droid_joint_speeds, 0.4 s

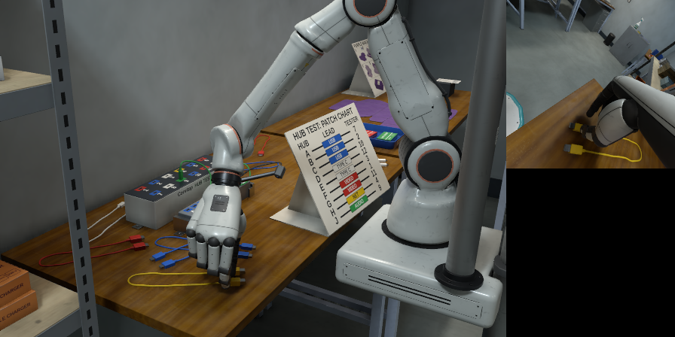R joints -26 19 125 38 54 -140, 383 295 914, 1 -3 -100, -34 94 -3, 9, tips 21 44 177, 22 88 178, 9 62 106, -14 58 94, -30 55 85. Torso joints 577. Base. Camera -219 1150 1560, 50 -79 -36, -84 -54 1

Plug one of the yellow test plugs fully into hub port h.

[0.00, 0.03, 0.00, 0.03, -0.01, -0.03, 0.93, 0.000, 0.000, 0.000, 0.000, 0.000, 0.000, 0.000, 0.000, 0.000, 0.000, 0.000, 0.000, 0.000, 0.000, 0.000, -0.001, 0.000, 0.000, 0.000]
